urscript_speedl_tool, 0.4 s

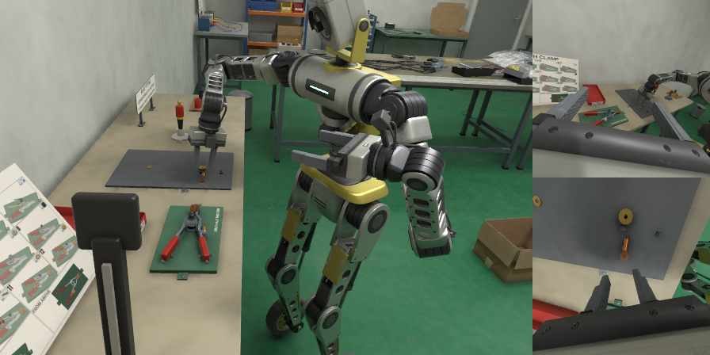R -174 573 1114, -15 99 -4, 91 16 38, 40. L 108 301 689, -84 7 53, 53 -2 85, 110. Base. Camera 648, 3 48 88, 100 -6 0

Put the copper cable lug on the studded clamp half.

speedl(in_tool([0.054, 0.025, 0.012, 0.06, -0.01, 0.45]), a=5) # right
rq_move(163) # right
speedl(in_tool([0.000, 0.000, 0.000, 0.00, 0.00, 0.00]), a=5) # left
rq_move(0) # left
set_base([0.000, 0.000, 0.000])
